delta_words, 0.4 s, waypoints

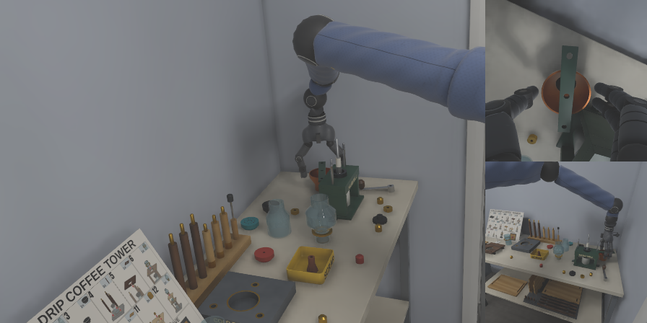R 176 773 1741, 1 100 0, 99 -1 -13, 101, tips 0 -62 177, 15 61 178, -15 61 178. Base. Camera 1620, -5 37 93, 99 13 0

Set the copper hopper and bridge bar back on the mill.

R down 9 near 1 tipaway 0 open 1t500500500i500500500m500500500
